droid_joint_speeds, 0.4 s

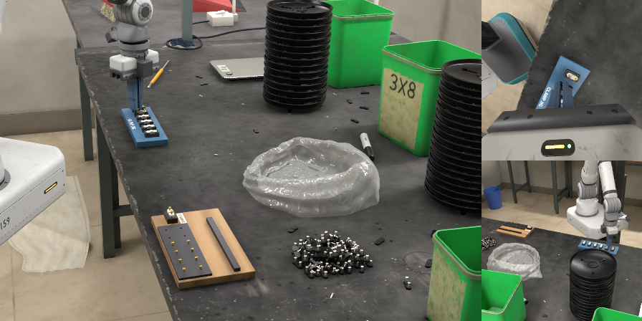R joints -70 22 118 0 41 92, 216 421 804, 0 0 -100, 39 92 0, 4. Torso joints 356. Camera 919 -1003 1385, -27 87 -42, 95 31 3

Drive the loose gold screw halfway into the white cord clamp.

[0.00, -0.01, 0.00, 0.00, 0.01, 0.00, 0.83, 0.000]
